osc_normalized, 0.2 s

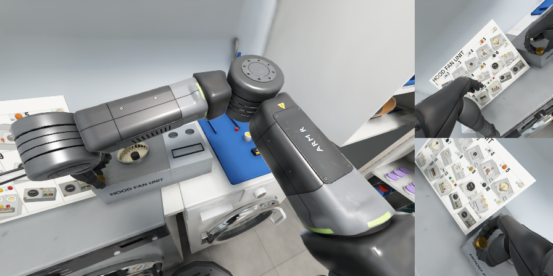R 416 161 109, 0 0 -100, 92 40 0, 26, tips 12 26 124, 24 68 125, 6 67 125, -10 40 60, -21 39 54. L 331 422 204, 0 0 -100, -100 9 0, 96, tips 15 12 123, 21 -106 124, 4 -106 125, -13 -107 122, -28 -104 102. Base. Head -20 35. Camera 143 -27 443, 68 -28 -67, -34 -94 5

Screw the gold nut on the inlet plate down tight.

[0.000, 0.000, 0.000, -0.001, 0.000, 0.021, 0.43, 0.010, -0.008, 0.000, 0.000, 0.006, 0.000, 0.000, 0.000, 0.000, 0.000, 0.000, 0.006, -0.001, 0.000, 0.009, 0.000, 0.000, 0.000, 0.000, 0.000, 0.000, -1.00, 0.000, 0.000, 0.000, 0.000, 0.000, 0.000, 0.000, 0.000, 0.000, 0.000, 0.000, 0.000, 0.000, 0.000, 0.000, 0.000, 0.000, 0.000, 0.000, 0.000]
